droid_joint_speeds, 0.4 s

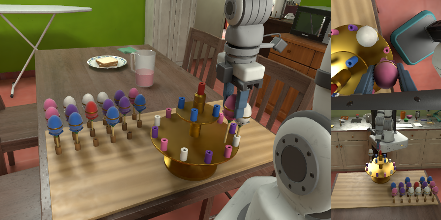R joints 39 0 143 -9 36 89, 276 -201 265, -5 -8 -100, -87 50 0, 38. Torso joints 542. Base. Camera 77 297 535, 55 -68 -49, -75 -66 7

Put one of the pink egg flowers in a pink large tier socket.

[0.09, 0.03, 0.02, -0.01, -0.06, -0.07, 0.69, 0.000, 0.000, 0.000, 0.000]
